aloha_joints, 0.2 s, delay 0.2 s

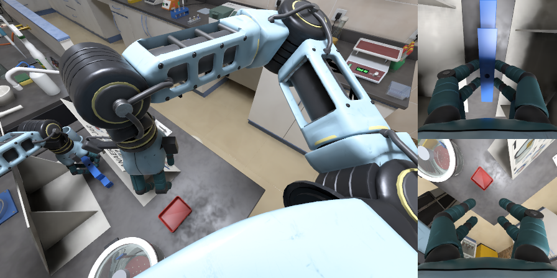R joints 106 20 -83 121 -71 93 -52, 291 0 1220, 0 0 -100, 91 -42 0, 38, tips 18 -27 131, 19 27 131, -19 27 131, -19 -27 131. L joints 82 33 -107 58 -84 68 -42, 584 269 967, 0 0 -100, 39 -92 0, 17, tips 18 16 129, 19 -17 130, -19 -17 130, -19 17 130. Torso joints 853. Base. Camera 120 -31 1543, 52 -26 -82, -45 -89 0
[1.429, 0.577, -1.864, 1.012, -1.472, 1.188, -0.738, 0.15, 0.018, 0.016, 0.129, 0.019, -0.017, 0.130, -0.019, -0.017, 0.130, -0.019, 0.017, 0.130, 1.844, 0.347, -1.442, 2.115, -1.241, 1.624, -0.913, 0.34, 0.018, -0.027, 0.131, 0.019, 0.027, 0.131, -0.019, 0.027, 0.131, -0.019, -0.027, 0.131, 0.853, 0.000, 0.000, 0.000]

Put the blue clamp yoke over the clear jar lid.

[1.607, 0.730, -1.902, 1.297, -1.457, 1.278, -0.626, 0.02, 0.018, -0.007, 0.117, 0.019, 0.019, 0.107, -0.019, 0.019, 0.107, -0.019, -0.019, 0.107, 1.845, 0.347, -1.441, 2.117, -1.239, 1.624, -0.912, 0.34, 0.019, -0.027, 0.131, 0.019, 0.027, 0.131, -0.019, 0.027, 0.131, -0.019, -0.027, 0.131, 0.852, 0.000, 0.000, 0.000]
